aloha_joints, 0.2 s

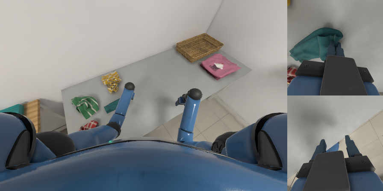R joints 16 -3 122 3 -109 -14, 424 -301 919, 18 0 -98, 0 -100 0, 60. L joints -15 14 84 -12 -98 3, 513 150 821, 3 21 -98, -17 -96 -21, 8. Torso joints 717. Base. Head 0 60. Camera 97 0 1626, 50 0 -87, 0 -100 0
[-0.256, 0.237, 1.458, -0.210, -1.717, 0.052, 0.08, 0.271, -0.045, 2.123, 0.047, -1.907, -0.249, 0.64, 0.717, 0.000, 0.000, 0.000, 0.002, 1.048]

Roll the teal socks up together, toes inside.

[-0.247, 0.235, 1.470, -0.193, -1.720, 0.045, 0.06, 0.270, -0.045, 2.123, 0.047, -1.907, -0.249, 0.64, 0.717, 0.000, 0.000, 0.000, 0.003, 1.048]
